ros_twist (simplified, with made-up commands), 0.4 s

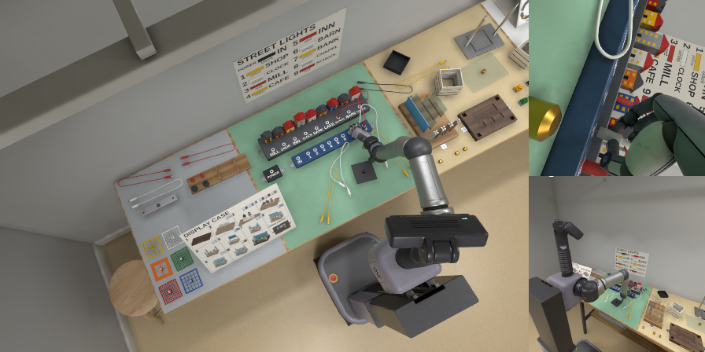R 619 -235 46, 69 -50 -52, 67 72 21, 0, tips 12 30 90, 15 47 92, 6 38 53, -9 37 47. Base. Camera 129 319 1687, 28 -4 -96, -45 -89 -9

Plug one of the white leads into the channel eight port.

twist: {linear: {x: -0.001, y: -0.002, z: -0.014}, angular: {x: 0.03, y: -0.02, z: 0.00}}
gripper: {position: 0.000}
thumb: {thumb_x: 0.002, thumb_y: 0.003, thumb_z: -0.002}
index: {index_x: 0.000, index_y: 0.000, index_z: 0.000}
middle: {middle_x: 0.000, middle_y: 0.000, middle_z: 0.000}
ring: {ring_x: 0.000, ring_y: 0.000, ring_z: 0.000}
cmd_vel: {linear: {x: 0.000, y: 0.000}, angular: {z: 0.000}}
